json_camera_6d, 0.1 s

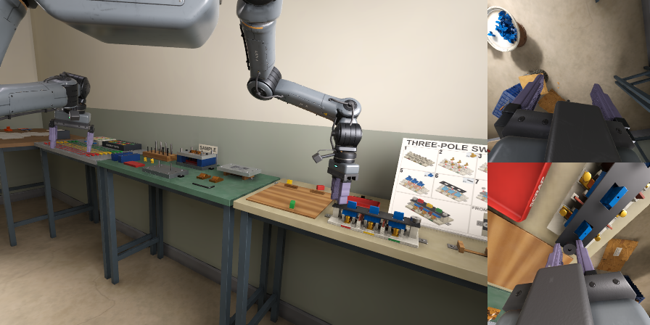R 311 116 826, -4 97 22, 23 22 -95, 29. L -598 -57 879, -26 92 29, 89 11 44, 94. Base. Camera 334, 5 -98 -21
{"right": {"position": [0.311, 0.116, 0.826], "rotation": [0.973, -0.008, 0.231, 0.227, 0.224, -0.948], "gripper": 0.029}, "left": {"position": [-0.598, -0.057, 0.879], "rotation": [-0.371, -0.375, 0.850, 0.892, 0.109, 0.438], "gripper": 0.094}, "base": [0.000, 0.000, 0.000]}

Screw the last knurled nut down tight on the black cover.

{"right": {"position": [0.311, 0.116, 0.826], "rotation": [0.796, -0.101, 0.597, 0.604, 0.201, -0.771], "gripper": 0.029}, "left": {"position": [-0.598, -0.056, 0.879], "rotation": [-0.371, -0.374, 0.850, 0.893, 0.108, 0.438], "gripper": 0.094}, "base": [0.000, 0.000, 0.000]}
